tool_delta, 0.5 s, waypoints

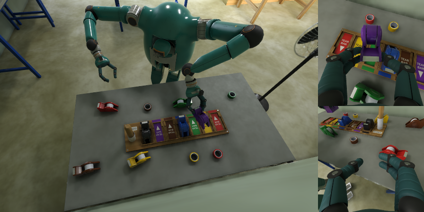R -295 738 634, 49 50 -71, -83 0 -56, 36, tips 0 -27 145, 12 26 146, -12 27 147. L 241 733 403, 31 74 -60, -89 1 -45, 38, tips 0 28 145, 12 -28 146, -12 -28 146. Base. Camera 879, 2 87 50, 100 -3 0

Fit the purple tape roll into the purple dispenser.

R500500499500500500501t500500500i500499500m500500500 L500500499500500500485t500476491i500520494m500520494 B540450372
